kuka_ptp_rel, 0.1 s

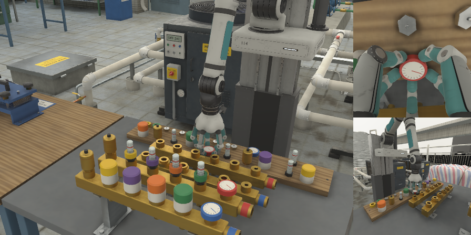R joints 5 53 110 0 16 -35, 521 -36 35, 0 0 -100, 86 50 0, 42, tips 0 -27 146, 28 -9 146, 18 25 146, -17 23 147, -26 -8 146. Torso joints 868. Base. Camera 1520 390 712, -78 -43 -45, -49 87 0

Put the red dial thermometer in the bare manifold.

PTP_REL {A1 0.00, A2 -1.20, A3 0.63, A4 0.00, A5 0.56, A6 0.00}
GRIP(26.6)
